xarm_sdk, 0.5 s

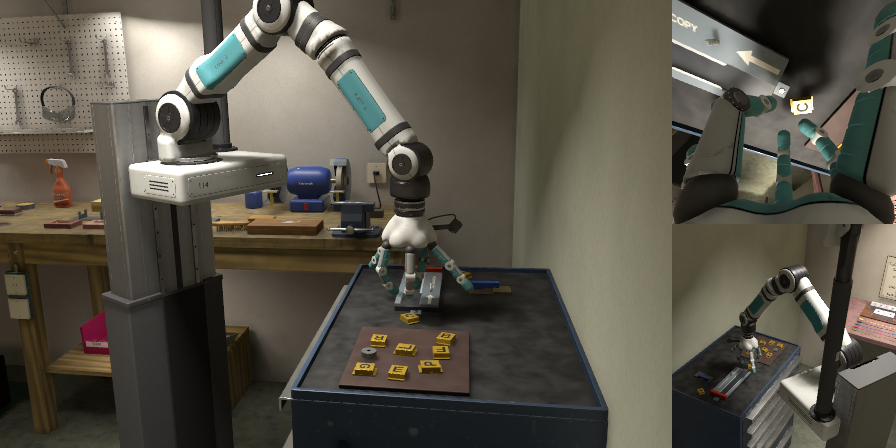R 609 98 61, -3 0 -100, 3 -100 0, 39, tips 0 -28 146, 112 -37 129, 16 23 146, -16 22 147, -113 -37 129. Camera 1315 -916 475, -64 73 -22, 75 66 -3
arm.set_servo_cartesian([608.8, 98.1, 61.0, -179.7, 1.6, 1.8])
arm.set_gripper_position(211)
arm.move_thumb(0.0, -27.7, 146.2)
arm.move_index(112.4, -36.6, 129.4)
arm.move_middle(16.2, 22.6, 146.4)
arm.move_ring(-16.2, 22.2, 146.7)
arm.move_little(-112.9, -36.6, 128.7)

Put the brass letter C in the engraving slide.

arm.set_servo_cartesian([626.1, 71.5, 37.9, -180.1, 2.3, -24.5])
arm.set_gripper_position(217)
arm.move_thumb(0.0, -28.0, 146.2)
arm.move_index(111.6, -36.2, 130.2)
arm.move_middle(16.4, 23.0, 146.5)
arm.move_ring(-16.6, 22.7, 146.7)
arm.move_little(-113.0, -36.5, 128.7)
